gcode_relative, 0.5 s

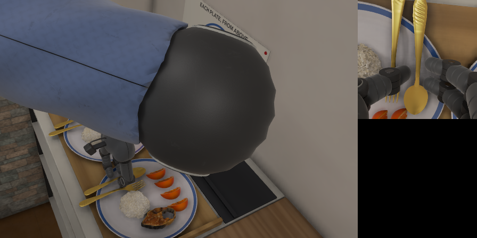R 445 -499 42, 0 0 -100, 42 91 0, 17, tips 0 -20 176, 15 19 178, -15 19 178. Base. Camera -2 -874 771, 67 34 -66, 54 -84 12

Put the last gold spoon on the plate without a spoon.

G91 G1 X2.5 Y11.6 Z75.2 A0.0 B0.0 C0.0 S69.6
M100 (thumb) 0.0 -20.1 0.1
M100 (index) 0.0 19.9 0.0
M100 (middle) 0.0 19.7 0.1
